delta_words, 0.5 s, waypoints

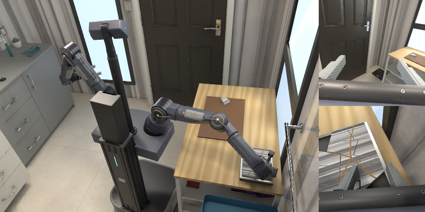R 457 1242 903, 36 72 59, 86 0 -52, 59. L -547 985 1640, 86 7 51, 52 -2 -86, 110. Base. Camera 2060, -6 64 77, 100 10 0

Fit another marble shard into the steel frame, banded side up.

R left 9 up 34 away 56 tipaway 0 close 5 L right 0 tipaway 0 B500500500
